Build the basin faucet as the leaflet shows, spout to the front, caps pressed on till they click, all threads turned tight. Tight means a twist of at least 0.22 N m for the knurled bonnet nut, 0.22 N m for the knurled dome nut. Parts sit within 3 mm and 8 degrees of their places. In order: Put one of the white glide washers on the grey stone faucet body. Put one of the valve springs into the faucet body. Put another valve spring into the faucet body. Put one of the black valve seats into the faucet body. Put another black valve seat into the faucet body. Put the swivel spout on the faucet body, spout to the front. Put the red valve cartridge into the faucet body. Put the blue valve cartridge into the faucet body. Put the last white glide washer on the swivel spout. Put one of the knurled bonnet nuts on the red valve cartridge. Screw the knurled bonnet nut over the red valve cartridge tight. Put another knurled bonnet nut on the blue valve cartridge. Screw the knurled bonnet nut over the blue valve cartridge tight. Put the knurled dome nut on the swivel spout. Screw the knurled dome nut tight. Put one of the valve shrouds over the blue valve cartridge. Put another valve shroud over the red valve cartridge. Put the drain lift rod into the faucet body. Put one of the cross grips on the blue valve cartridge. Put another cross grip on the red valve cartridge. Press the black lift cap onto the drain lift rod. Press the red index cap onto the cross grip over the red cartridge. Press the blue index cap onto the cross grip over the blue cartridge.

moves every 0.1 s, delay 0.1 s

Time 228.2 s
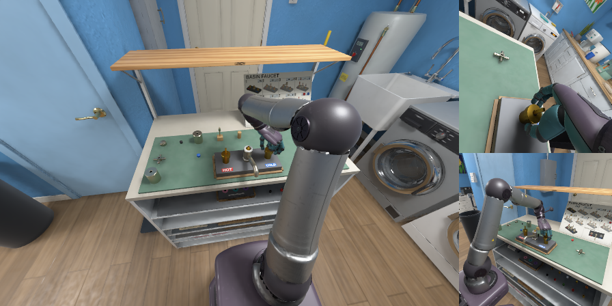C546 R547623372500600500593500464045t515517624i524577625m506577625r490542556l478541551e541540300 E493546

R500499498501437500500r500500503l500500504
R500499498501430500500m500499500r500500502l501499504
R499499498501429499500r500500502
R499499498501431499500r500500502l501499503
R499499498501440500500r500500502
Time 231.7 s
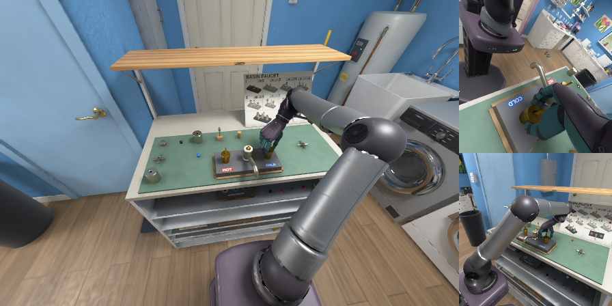C546 R547623372500600500420500440037t515520625i524572625m506573625r490540566l479539560e573553306 E493546

R500500499501524500500t503528492i498489497m499486496r500500497l500500498
R500499499501546500500t504534489i498486496m499483494l501500497
R499499499501563500500t503532489r500500497
R499499499500570500500i498485496m500483494r500500497l501501497
R499499499500573500500t503533488i498484495m500482493
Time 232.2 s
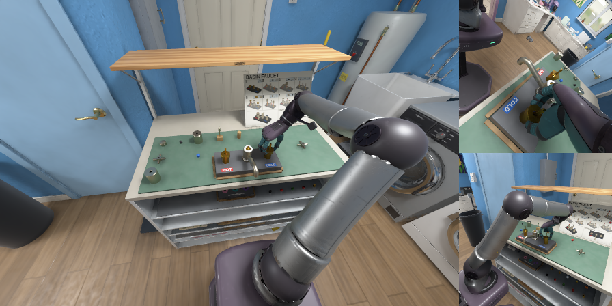C546 R547623372500600500403500476033t516523624i524570625m506571625r491540563l479539557e572548297 E493546

R499499499500573501500t503535487i498483495r500500497l500500498
R499499499501573500500t503534488i498484496r500500497l500500498
R500499499501572500500t502533488i498486496m500484494l500500498
R500499499501566500500t502530490i498487497m500485495r499501497l500501498
R500499499501558500500t502527491i498488497m500486495l500501498
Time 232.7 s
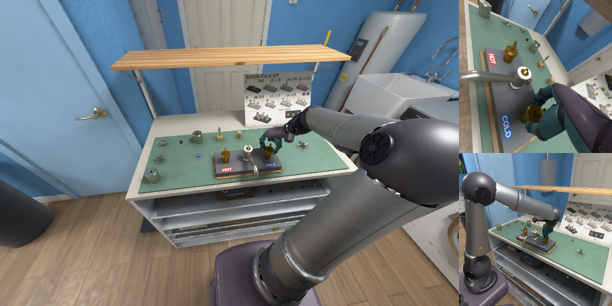C546 R546623372500600499430501571032t515523624i524569625m506571625r491540559l479540554e553535277 E493546

R501499499501551500500t503525492i498489497
R501499499500544499500t503524493i498489497m499486495r500501499l500501499
R500499499500539499500t503523494m499486496r500502499
R500499499500535499500t502522494l500501499
R500499499500533499500t502523493
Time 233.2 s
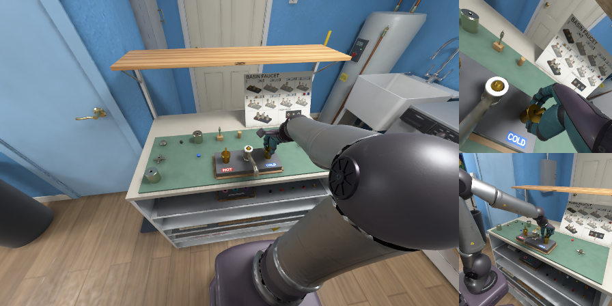C546 R547623372499600499496501600033t515523624i525571625m506572625r490542556l478541551e539532267 E493546

R500500499500533499500
R500500500500535499500t502524493i497487497m500485495
R501499500500536499500t503526492i497486496m499483494
R501499500500537499500t503527491i497485496
R501499500499544499500
